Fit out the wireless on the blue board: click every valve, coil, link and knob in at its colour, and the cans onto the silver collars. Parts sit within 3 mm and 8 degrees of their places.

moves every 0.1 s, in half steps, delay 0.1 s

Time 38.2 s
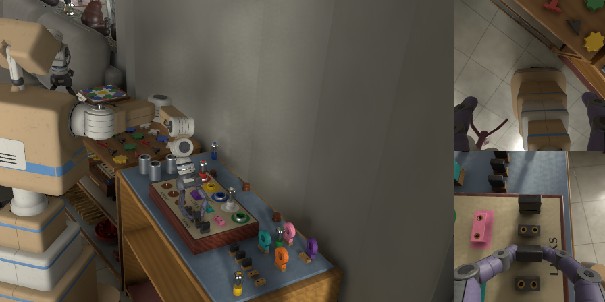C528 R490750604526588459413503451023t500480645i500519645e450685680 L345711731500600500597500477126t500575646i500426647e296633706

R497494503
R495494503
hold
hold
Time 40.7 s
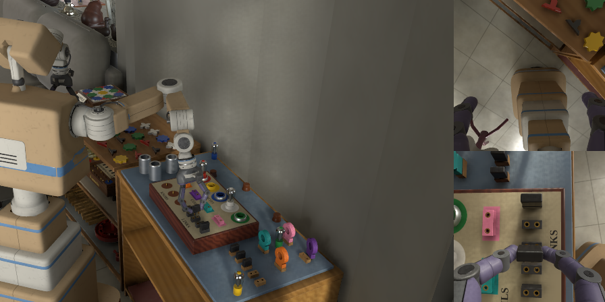C528 R490744606521595478412509454023t500480645i500520646e461666670 L345711731500600500597500477126t500575646i500426647e295633706

R496502499
hold
hold
hold
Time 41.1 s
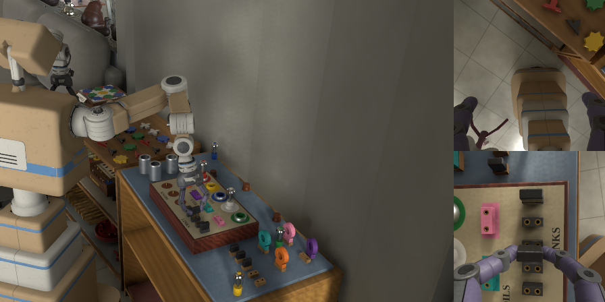C528 R490746606521597485412512455023t500480645i500520646e465662665 L345711731500600500597500477126t500575646i500426647e295633706

R499490497500498506500t500529486i500458475
R501484498500498513500
R501492498497496516500
R499500497498496514500
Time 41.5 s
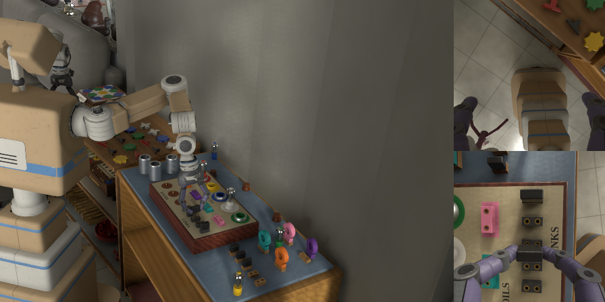C528 R490744606515598485412506454023t500480645i500520646e465661665 L345711731500600500597500477126t500575646i500426647e295633706

R499502497498498508500
hold
hold
hold
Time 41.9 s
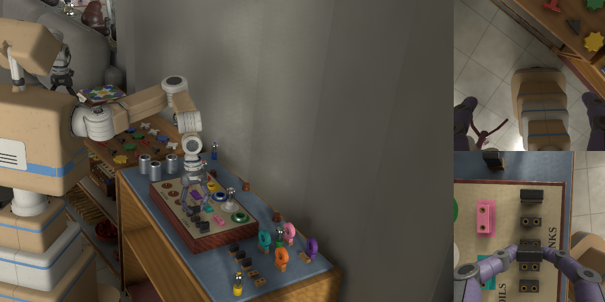C528 R490745606510598483412501452023t500480645i500520646e465662665 L345711731500600500597500477126t500575646i500426647e295633706

R496504499502500501500
R496514499504500501500
R499520497
R499522497
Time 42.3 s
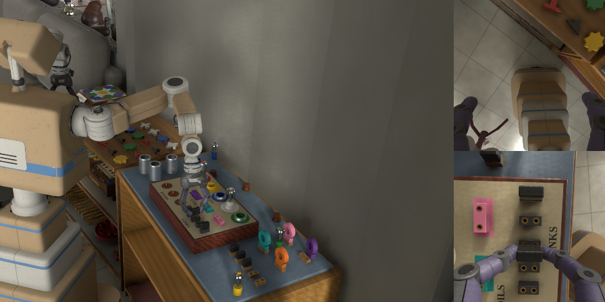C528 R490747606509598484412501452023t500480645i500520645e466662664 L345711731500600500597500477126t500575646i500426647e295633706

R498530499
R498542499i500460477
R499536502
R499534502
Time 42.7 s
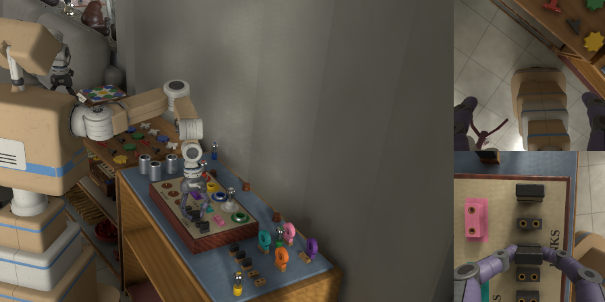C528 R490752605510598484412501453022t500480645i500519643e467666663 L345711731500600500597500477126t500575646i500426647e296633706

R499534502i500461480
R503502497500500500500t500529486i500462482
hold
Ri500461479
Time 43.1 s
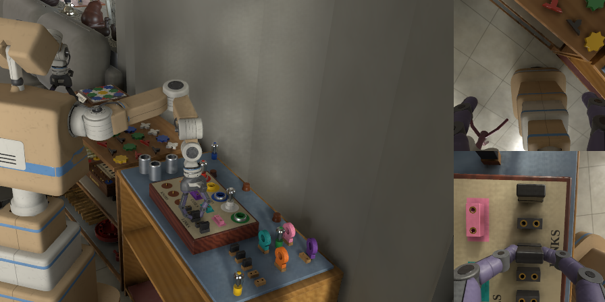C528 R490751605510598483412500452021t500481645i500519644e467666664 L345711731500600500597500477126t500575646i500426647e296633706

hold
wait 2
R501504498
R501502498
R499500497
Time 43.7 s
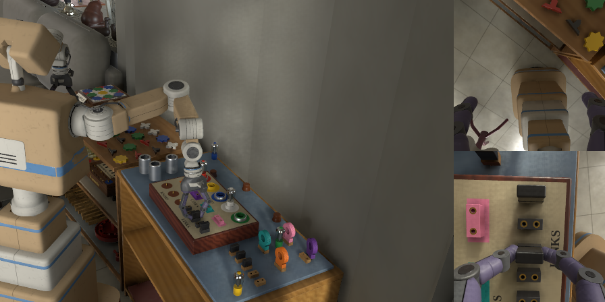C528 R490751605510598483412500453022t500480645i500519644e467666664 L345711731500600500597500477126t500575646i500426647e296633706

R498498499
R498498499
hold
R495498503502500501500
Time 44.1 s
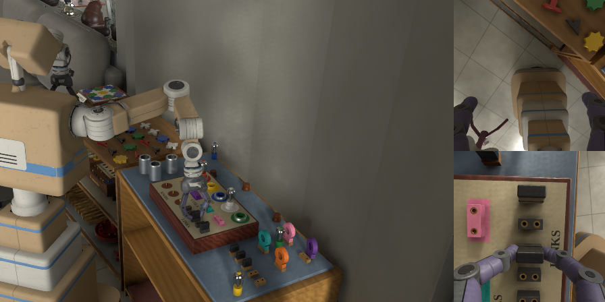C528 R490751605510598483412501452023t500480645i500520645e467665664 L345711731500600500597500477126t500575646i500426647e296633706

R495496503504500501500
R497494501i500458476
R497494501
R497494501
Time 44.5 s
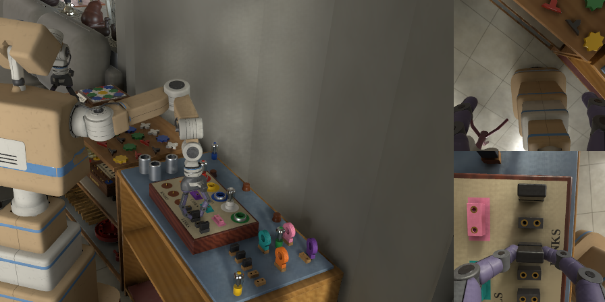C528 R490751606509598485412501453023t500481645i500520645e467665663 L345711731500600500597500477126t500575646i500426647e295633706

hold
hold
R498478499
R496462499
R496470499
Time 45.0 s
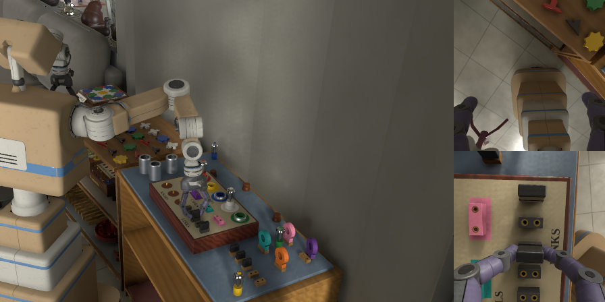C528 R490748606509598485412501452023t500480645i500520645e466662664 L345711731500600500597500477126t500575646i500426647e295633706

hold
hold
hold
hold
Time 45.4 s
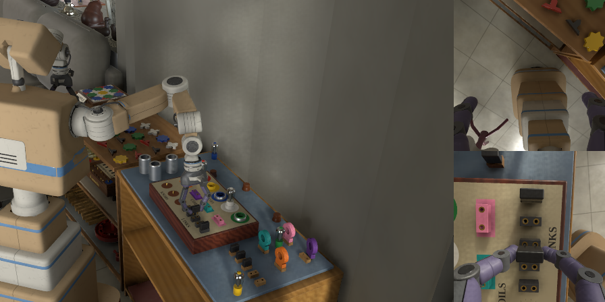C528 R490746606509598485412501452023t500481645i500520645e466662664 L345711731500600500597500477126t500575646i500426647e295633706

hold
R499500497499498497500
R499504497
R497508497
R497508497
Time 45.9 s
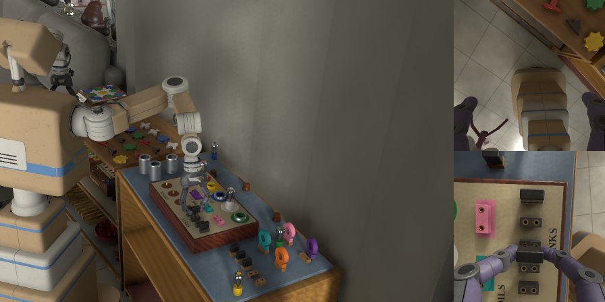C528 R490747606510598484412501452023t500481645i500520645e466663664 L345711731500600500597500477126t500575646i500426647e295633706

R499510497
R498510499
R498506499
hold
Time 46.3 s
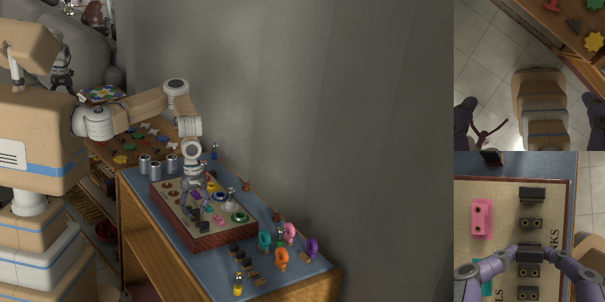C528 R490749606510598484413501452023t500481645i500520645e466664664 L345711731500600500597500477126t500575646i500426647e295633706

hold
hold
R497498497498498499500t500515495i500476490
R498498499496498501500t500499500i500499500
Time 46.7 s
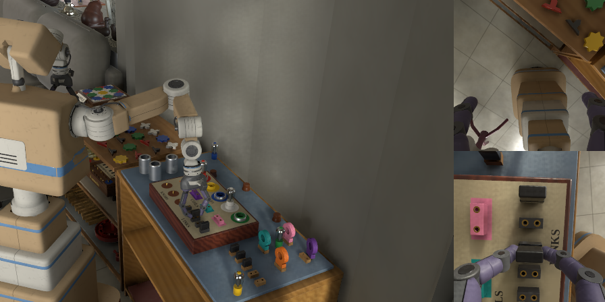C528 R490750606510598484413501452023t500481645i500520645e467664664 L345711731500600500597500477126t500575646i500426647e295633706

R498498499496500501500t500498500i500502500
R497496497t500497500i500503500
R497486497
R497480497
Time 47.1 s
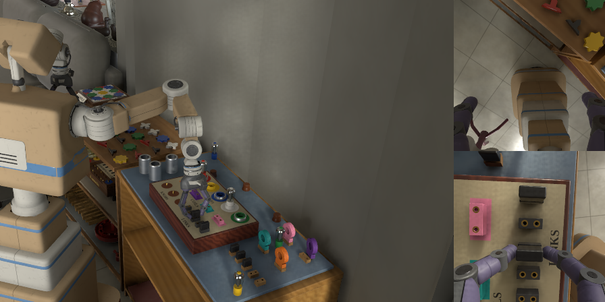C528 R490750606510598482413500451029t500477645i500523646e466665665 L345711731500600500597500477126t500575646i500426647e295633706

R497484497t500499500i500501500
Rt500498500i500502500
R498496499
Rt500498501i500502501
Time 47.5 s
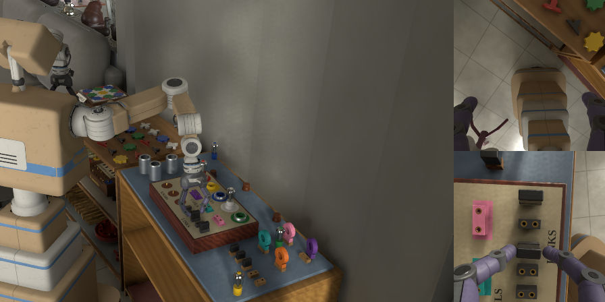C528 R490747605510598482413500451033t500475645i500525646e465664665 L345711731500600500597500477126t500575646i500426647e295633706

Rt500503501i500497501
hold
Rt500505500i500495500
Rt500506500i500495500
Rt500501500i500498500
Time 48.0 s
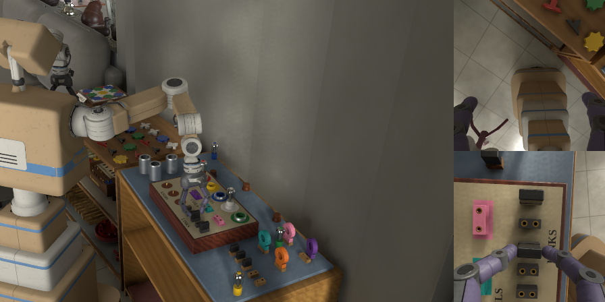C528 R490747605510598482413500451028t500477646i500523647e465664665 L345711731500600500597500477126t500575646i500426647e295633706

Rt500511496i500483494
Rt500523489i500468484
Rt500531484i500458475
hold
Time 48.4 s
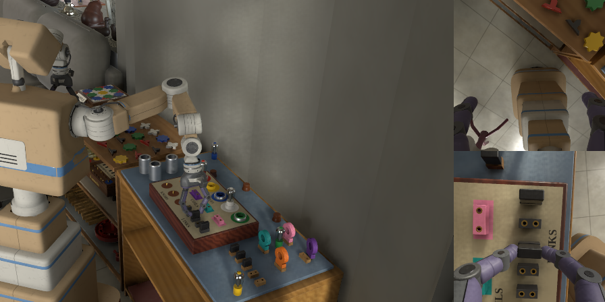C528 R490747606510598482413500451024t500480646i500520646e465664665 L345711731500600500597500477126t500575646i500426647e295633706

Ri500458476
hold
hold
R497506497
R497514497
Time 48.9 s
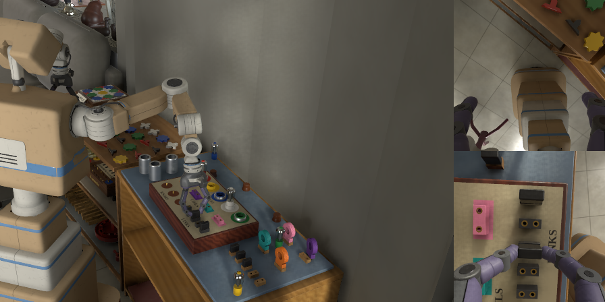C528 R490748605510598482413500451023t500481645i500520646e465664665 L345711731500600500597500477126t500575646i500426647e295633706

R497520497
R497526497
hold
R499512497
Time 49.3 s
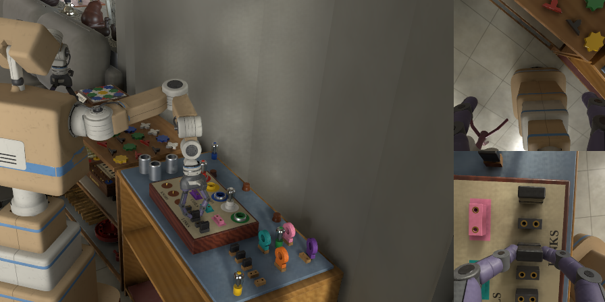C528 R490751605510598482413500451023t500480645i500520645e466666665 L345711731500600500597500477126t500575646i500426647e296633706

hold
R496502499
R497504497
R497514497
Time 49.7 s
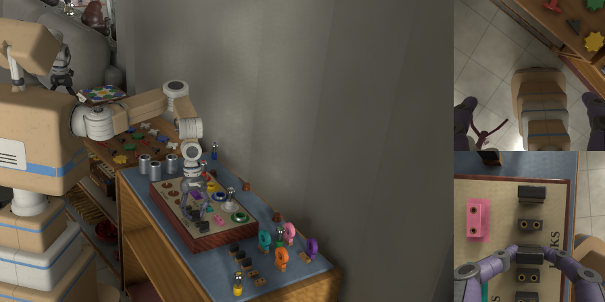C528 R490751605510598482413500451023t500480645i500520645e466666665 L345711731500600500597500477126t500575646i500426647e295633706

R497524497
R496524499
hold
hold
